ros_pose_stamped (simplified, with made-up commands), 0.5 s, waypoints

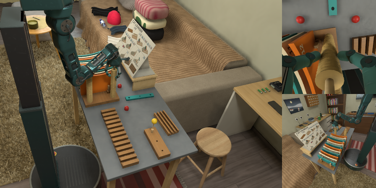R 394 211 988, 0 -1 -100, -56 -83 0, 39, tips 0 -28 152, 24 14 152, -24 14 153. Base. Camera 27 -1074 2014, 31 68 -66, 94 -32 11
pose: {position: {x: 0.3941, y: 0.2106, z: 0.9883}, orientation: {x: 0.955, y: -0.295, z: 0.002, w: 0.003}}
gripper: {position: 0.0387}
thumb: {thumb_x: 0.0000, thumb_y: -0.0277, thumb_z: 0.1525}
index: {index_x: 0.0242, index_y: 0.0140, index_z: 0.1522}
middle: {middle_x: -0.0237, middle_y: 0.0137, middle_z: 0.1526}
base: {forward: 0.0000, left: 0.0000, turn_left: 0.000}

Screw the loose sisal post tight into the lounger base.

pose: {position: {x: 0.3953, y: 0.2094, z: 0.9880}, orientation: {x: 0.979, y: 0.204, z: -0.001, w: 0.004}}
gripper: {position: 0.0190}
thumb: {thumb_x: 0.0000, thumb_y: -0.0245, thumb_z: 0.1522}
index: {index_x: 0.0214, index_y: 0.0125, index_z: 0.1520}
middle: {middle_x: -0.0203, middle_y: 0.0119, middle_z: 0.1522}
